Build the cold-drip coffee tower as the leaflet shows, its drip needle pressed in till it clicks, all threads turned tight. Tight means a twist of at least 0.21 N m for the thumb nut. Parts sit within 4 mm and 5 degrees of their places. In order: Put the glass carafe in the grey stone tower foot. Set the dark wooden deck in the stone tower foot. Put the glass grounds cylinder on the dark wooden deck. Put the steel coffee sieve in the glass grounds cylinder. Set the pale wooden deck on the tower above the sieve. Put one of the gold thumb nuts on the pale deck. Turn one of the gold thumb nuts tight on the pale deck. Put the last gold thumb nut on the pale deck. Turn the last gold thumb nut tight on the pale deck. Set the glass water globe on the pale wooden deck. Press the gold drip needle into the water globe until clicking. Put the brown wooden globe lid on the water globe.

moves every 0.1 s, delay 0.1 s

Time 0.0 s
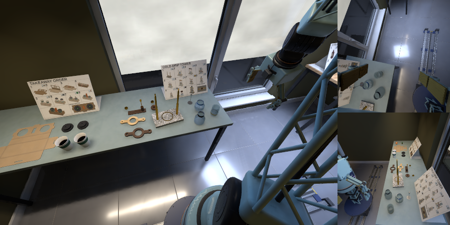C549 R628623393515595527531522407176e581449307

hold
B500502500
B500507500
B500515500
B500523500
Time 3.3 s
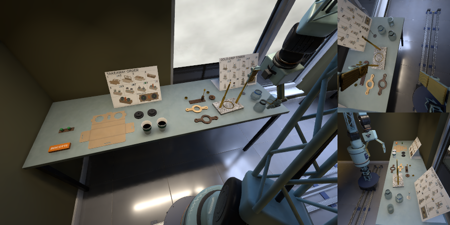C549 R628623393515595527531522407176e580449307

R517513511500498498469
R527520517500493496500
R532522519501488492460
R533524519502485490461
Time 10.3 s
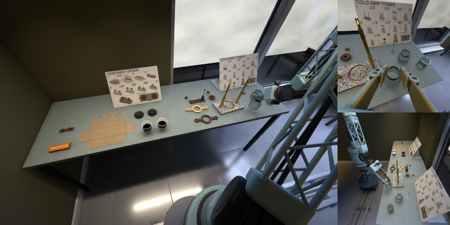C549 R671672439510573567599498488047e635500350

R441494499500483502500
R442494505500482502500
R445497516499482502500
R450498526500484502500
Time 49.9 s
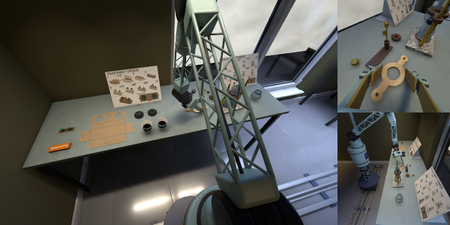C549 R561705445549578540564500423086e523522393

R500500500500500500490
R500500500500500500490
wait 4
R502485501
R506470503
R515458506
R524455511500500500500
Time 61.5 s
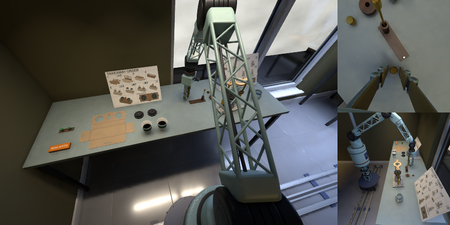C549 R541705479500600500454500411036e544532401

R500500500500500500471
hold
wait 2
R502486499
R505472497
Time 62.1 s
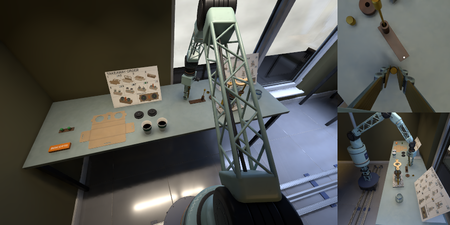C549 R541705479500600500454500411027e544532401

R515459493500498500500
R524458489499495500500
R530459486499490500500
R530460486499485500500
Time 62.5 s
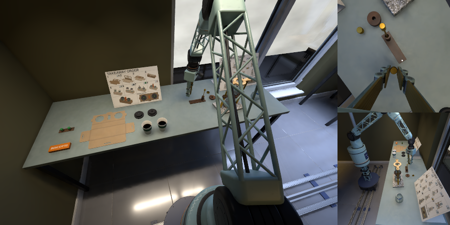C549 R547691476500600501457501410027e548520395

R528465486498482500500
R526467487498481499500
R526469488498480499500
R526468488498480499500
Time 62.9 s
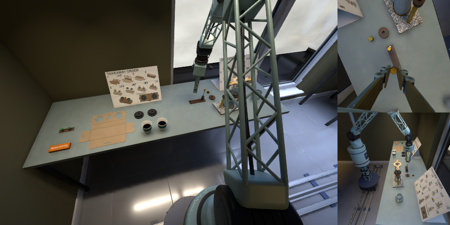C549 R558675470499600501479501402027e556507386

R526468488498481499500
R526468488499481500500
R526468489499480500500
R526469488499480500500
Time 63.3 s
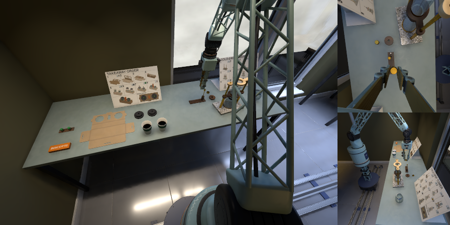C549 R569662465500600501508501400027e562497379

R525468487499481499500
R526468488499481499500
R526468488498481499500
R526468489498481499500
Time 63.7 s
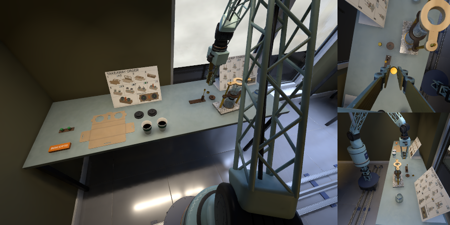C549 R580649460500600501536501407027e567488370

R525468488499481500500
R525468488499481500500
R526469488499481499500
R526468488499481499500
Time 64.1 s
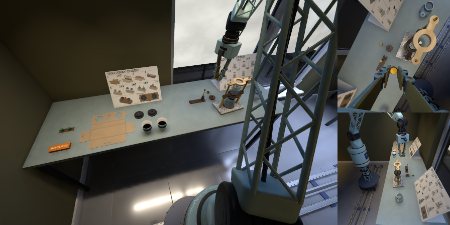C549 R591635455500600501561501420027e572481362

R527466487499481499500
R529464487499483500500
R528466487499488500500
R525472488499494500500
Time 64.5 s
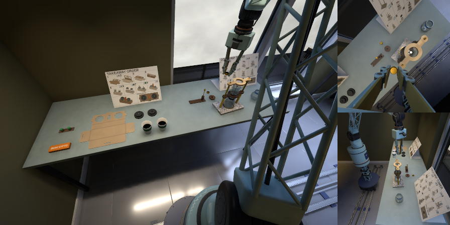C549 R602621450500600501580500440027e577474353

R517488491499498499500
R510502496
R504508499
R501505500
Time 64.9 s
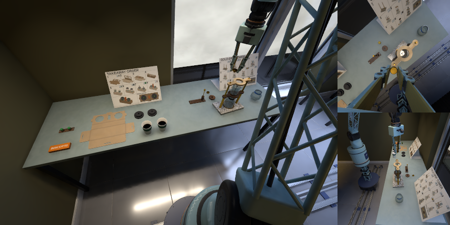C549 R610615446500600501583500445027e580471348

hold
R500500500
hold
hold
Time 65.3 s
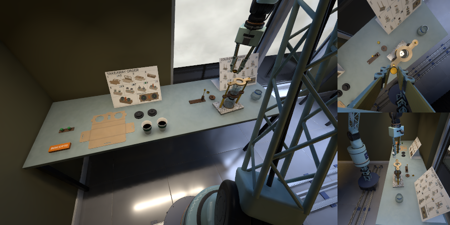C549 R610616446501600500583499444027e580472349

hold
R501506500
R501514501
R501524501
R500529500
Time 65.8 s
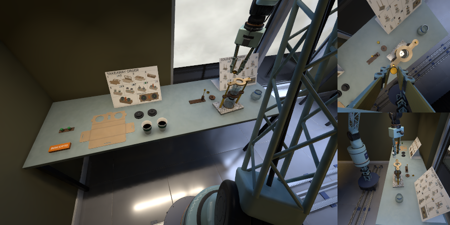C549 R611619446501600500583499444027e581473350

R500530500501499500500
R500528500
R500521499
R500516500
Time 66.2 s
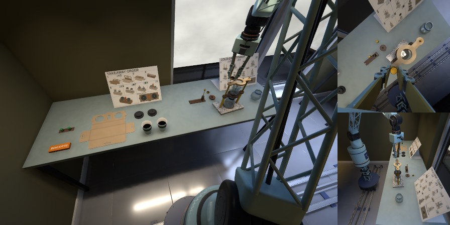C549 R611631446500600500584500445027e582477355

R500509500
R500506500
R500504500
R501503501
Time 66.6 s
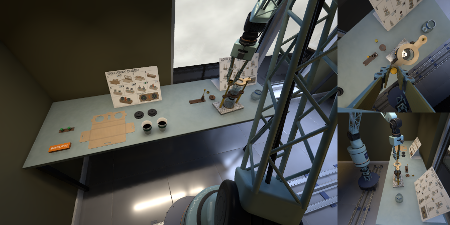C549 R611636446500600500584500445027e583479357

R501501501
hold
hold
R501501501500517500500
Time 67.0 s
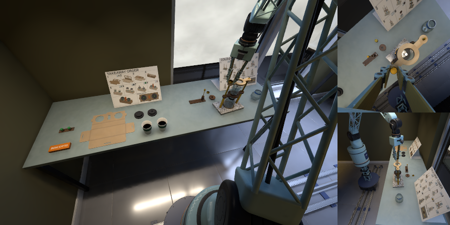C549 R611636446500600500584500445027e583479357

R501501501500535500500
R501501501500543500500
R501501500500542500500
R501501500500542500500
